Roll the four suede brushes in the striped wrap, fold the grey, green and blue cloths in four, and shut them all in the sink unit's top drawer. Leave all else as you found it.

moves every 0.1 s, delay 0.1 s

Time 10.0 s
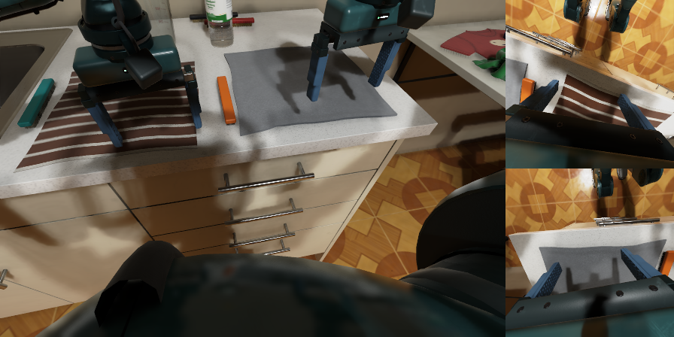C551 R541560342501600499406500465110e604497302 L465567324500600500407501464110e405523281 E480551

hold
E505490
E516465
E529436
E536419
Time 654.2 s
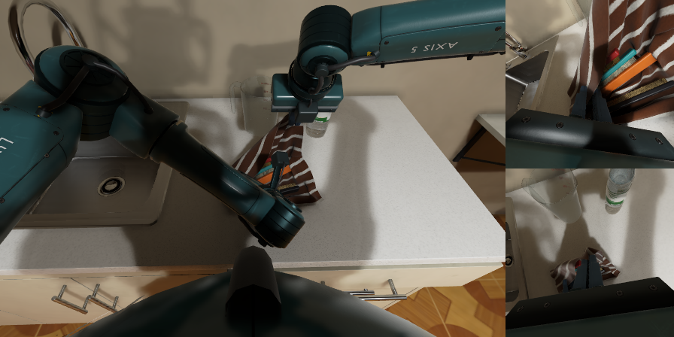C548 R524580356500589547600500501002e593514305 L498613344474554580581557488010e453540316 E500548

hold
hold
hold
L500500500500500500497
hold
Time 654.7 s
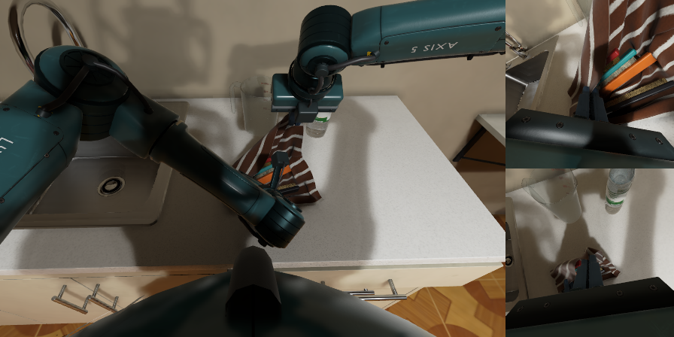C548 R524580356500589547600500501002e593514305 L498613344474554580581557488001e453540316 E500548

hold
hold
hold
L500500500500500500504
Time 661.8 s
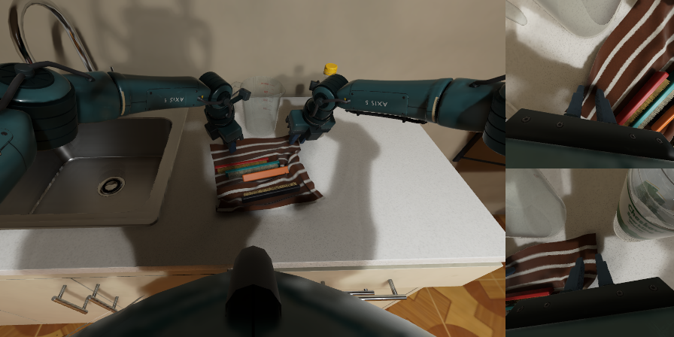C548 R534621386482593534597510523022e587544312 L485622383507597525557516420022e436544315 E500548

R501494499 L500494499
R502488498 L499488498499500500504
R504483497 L498483496
R505481495500500500503 L497480495500500500500
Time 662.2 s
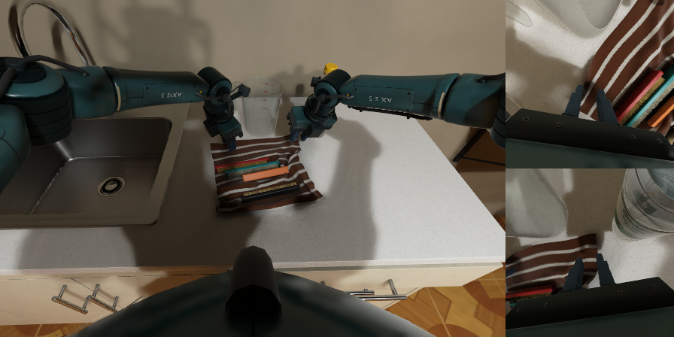C548 R535615385482592534597510523028e589542311 L484616382507597524557516420026e434541315 E500548

R505482491499500500500 L496481492500501501500
R506483486497499498500 L496483488499504501505
R508484480495498497500 L496485483498507502500
R510484474494498496504 L495485479498509503503
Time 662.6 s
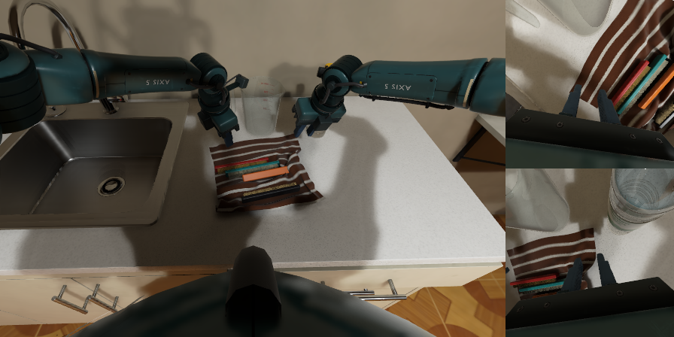C548 R537609380484594530597509524028e594536309 L483610376506597523552516416031e428535314 E500548

R511486471493498496500 L495485477498510504500
R510487471492497495500 L495487477497511504500
R508489475493497496500 L496490481497509504500
R506492481495498497500 L497493486498507503500
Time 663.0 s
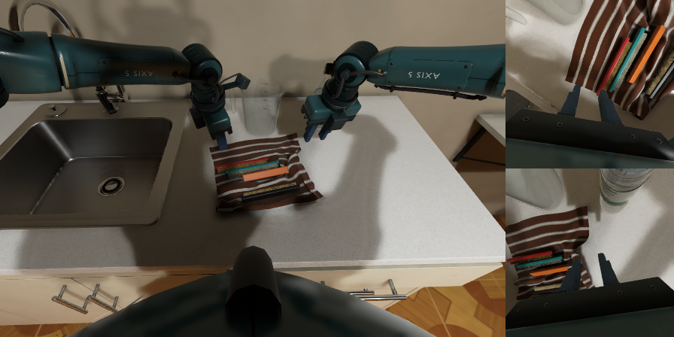C548 R542603368490597520596505527032e600531305 L481604367504598519538516409034e423530312 E500548

R504496490 L498496492
R501499497 L499499497499501500503
R500500500499500500500 L500500500
hold
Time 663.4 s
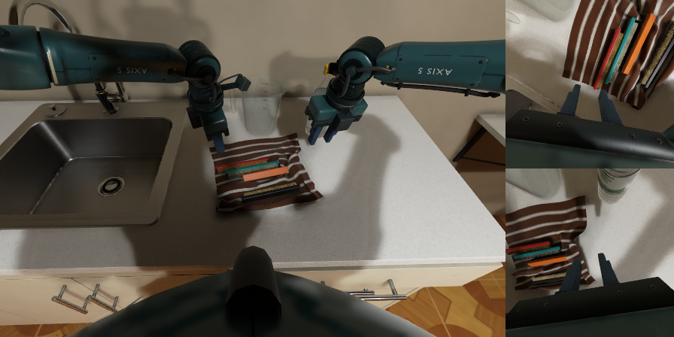C548 R543601365491598517596504527032e601530304 L480603365504598517535515407037e421529311 E500548

hold
hold
R502502499498500503500 L503501498
R504505497496499507500 L506502496501501500497
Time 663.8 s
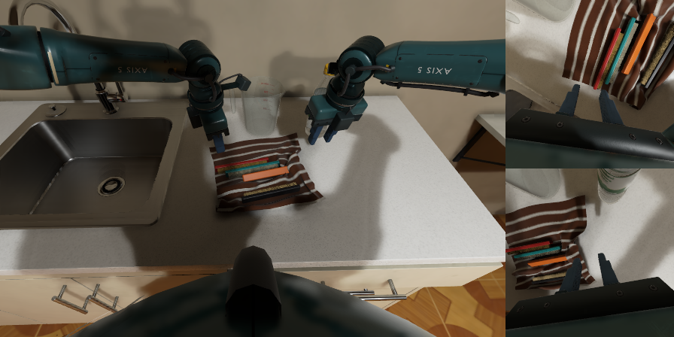C548 R544602364488598515596508527032e602530304 L481603364504598518535515407037e422529311 E500548

R506506495495498510500 L509503494501502499500
R506507494494498512497 L510502493501502499500
R507508494493498513500 L511503492501502499500
R507508493493498514500 L512504492501503498500
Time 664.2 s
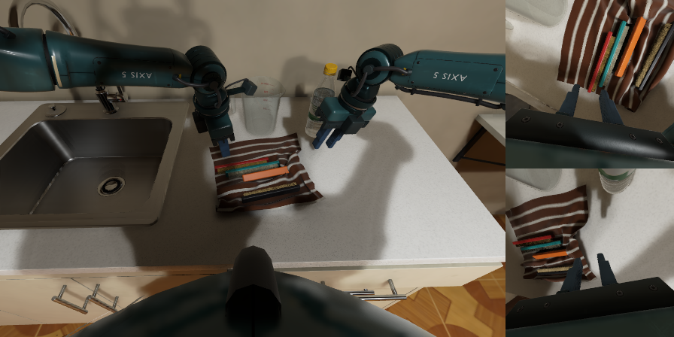C548 R546605362469595505592528529029e607536301 L486604361506598519532516407034e423529312 E500548

R506508493493498515500 L513505491500503498497
R505509493492498515500 L513504491500502499496
R502508494492498514500 L512505492501502499500
R499508494493498513497 L512507492501502499500
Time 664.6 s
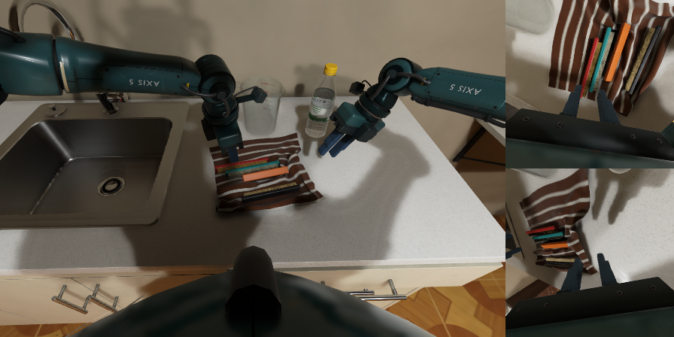C548 R548608359451587494583549527029e610544298 L491606358508598520529517406030e424530312 E500548

R496509494493498513497 L512510492501502498500e506502502
R494510494493498513500 L512512492501502498500
R491510493493498513500 L512512492501502499500
R490509494494498513500 L511513492500502499497
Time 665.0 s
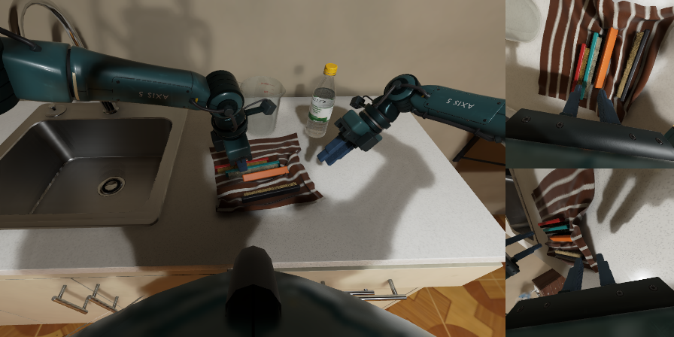C548 R545613356435574483570567523026e609552298 L496611354511597521526517405030e427531313 E500548

R492508495495499510500 L509512494500502499500
R494507496495499508500 L508510495501502499500
R496503498 L505505497
hold
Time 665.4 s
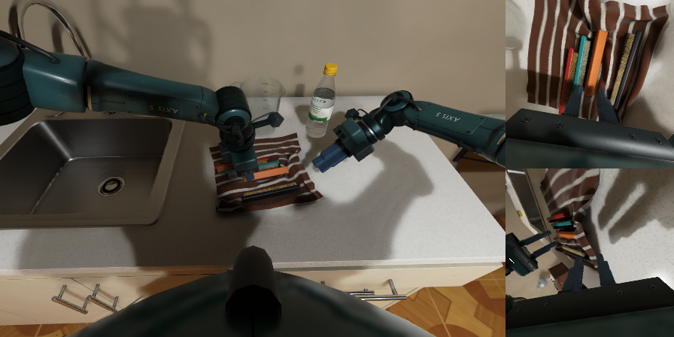C548 R542615354427564477561577519026e606557299 L500615352512597521524518405027e429534314 E500548

hold
hold
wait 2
R500503502 L500502500
R500506503500500500497 L500503500
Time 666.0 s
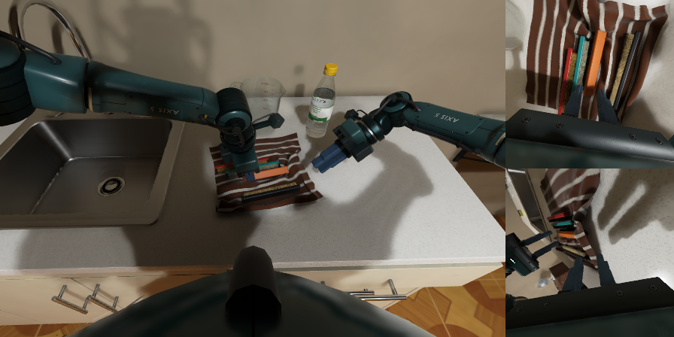C548 R542616355427564477562577519026e606558299 L500616352512597521524518405027e429534314 E500548

R499507504 L501505501
R499508505 L502506501
R499507504 L502506500
R499506503 L501505500
